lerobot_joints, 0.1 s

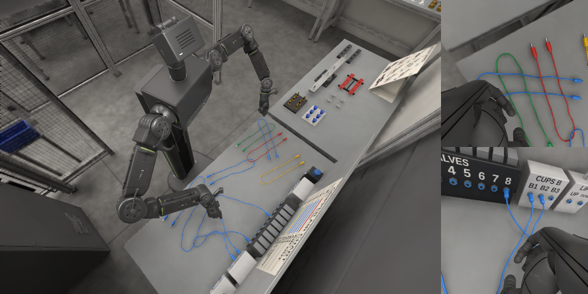R joints 29 71 -68 119 27 -58 117, 406 -286 99, 3 40 -92, 69 -67 -27, 10, tips 14 23 91, 14 56 91, 5 36 62, -8 34 55, -18 33 50. L joints 41 87 -85 102 127 -31 64, 369 343 136, 10 -93 -36, -29 -37 88, 10, tips 15 -23 90, 14 -56 92, 5 -37 62, -8 -34 55, -18 -33 50. Torso joints 934. Base. Camera 483 -466 1160, -21 42 -89, 88 48 2
{"right_j1.pos": 29.0, "right_j2.pos": 70.9, "right_j3.pos": -68.3, "right_j4.pos": 119.2, "right_j5.pos": 26.8, "right_j6.pos": -58.2, "right_j7.pos": 116.5, "right_grip.pos": 12, "right_thumb_x.pos": 14.1, "right_thumb_y.pos": 23.4, "right_thumb_z.pos": 90.6, "right_index_x.pos": 14.4, "right_index_y.pos": 55.7, "right_index_z.pos": 91.4, "right_middle_x.pos": 5.5, "right_middle_y.pos": 36.1, "right_middle_z.pos": 61.9, "right_ring_x.pos": -8.3, "right_ring_y.pos": 33.8, "right_ring_z.pos": 55.4, "right_little_x.pos": -18.0, "right_little_y.pos": 33.1, "right_little_z.pos": 49.6, "left_j1.pos": 41.4, "left_j2.pos": 87.2, "left_j3.pos": -85.2, "left_j4.pos": 101.8, "left_j5.pos": 126.5, "left_j6.pos": -31.2, "left_j7.pos": 63.6, "left_grip.pos": 13, "left_thumb_x.pos": 14.6, "left_thumb_y.pos": -23.3, "left_thumb_z.pos": 90.0, "left_index_x.pos": 14.5, "left_index_y.pos": -55.5, "left_index_z.pos": 91.8, "left_middle_x.pos": 5.4, "left_middle_y.pos": -36.9, "left_middle_z.pos": 62.2, "left_ring_x.pos": -8.0, "left_ring_y.pos": -33.9, "left_ring_z.pos": 55.2, "left_little_x.pos": -18.2, "left_little_y.pos": -33.0, "left_little_z.pos": 50.1, "t1.pos": 933.7, "forward.pos": 0.0, "left.pos": 0.0, "turn_left.pos": 0.0}

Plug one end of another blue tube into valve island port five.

{"right_j1.pos": 24.9, "right_j2.pos": 74.5, "right_j3.pos": -74.2, "right_j4.pos": 121.5, "right_j5.pos": 10.7, "right_j6.pos": -45.0, "right_j7.pos": 112.1, "right_grip.pos": 13, "right_thumb_x.pos": 14.3, "right_thumb_y.pos": 22.5, "right_thumb_z.pos": 90.9, "right_index_x.pos": 14.1, "right_index_y.pos": 55.9, "right_index_z.pos": 91.3, "right_middle_x.pos": 5.5, "right_middle_y.pos": 36.2, "right_middle_z.pos": 62.0, "right_ring_x.pos": -8.4, "right_ring_y.pos": 33.5, "right_ring_z.pos": 54.6, "right_little_x.pos": -17.5, "right_little_y.pos": 33.1, "right_little_z.pos": 49.2, "left_j1.pos": 41.5, "left_j2.pos": 87.2, "left_j3.pos": -85.1, "left_j4.pos": 101.9, "left_j5.pos": 126.4, "left_j6.pos": -31.2, "left_j7.pos": 63.8, "left_grip.pos": 13, "left_thumb_x.pos": 14.7, "left_thumb_y.pos": -23.2, "left_thumb_z.pos": 90.0, "left_index_x.pos": 13.9, "left_index_y.pos": -55.3, "left_index_z.pos": 91.3, "left_middle_x.pos": 5.4, "left_middle_y.pos": -37.0, "left_middle_z.pos": 62.4, "left_ring_x.pos": -8.1, "left_ring_y.pos": -33.9, "left_ring_z.pos": 54.9, "left_little_x.pos": -18.1, "left_little_y.pos": -33.1, "left_little_z.pos": 49.5, "t1.pos": 933.3, "forward.pos": 0.0, "left.pos": 0.0, "turn_left.pos": 0.0}
